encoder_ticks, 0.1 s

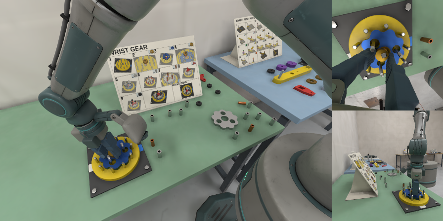R joints -37 49 87 -2 55 -97, 498 338 54, -14 -14 -98, -70 -69 20, 30. Torso joints 230. Camera 175 368 499, 57 -45 -69, -65 -76 -4
1632,2607,3036,2023,2674,949,30,230

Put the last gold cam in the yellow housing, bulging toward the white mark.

1633,2610,3036,2023,2671,949,24,230
